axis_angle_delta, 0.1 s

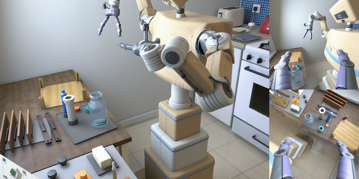R 284 -278 444, 36 24 -90, 44 -89 -7, 126, tips 0 -74 146, 0 74 147. L 323 150 499, -28 -96 -7, -96 28 2, 126, tips 0 75 146, 0 -74 147. Base. Camera 762 1005 773, -39 -81 -45, -89 45 -4

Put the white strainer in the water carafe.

right position: -0.1 0.0 0.0
left position: -0.1 0.0 0.0; rotation: -0.13 -0.99 -0.04 0.2
base: 1.8 0.0 1.0
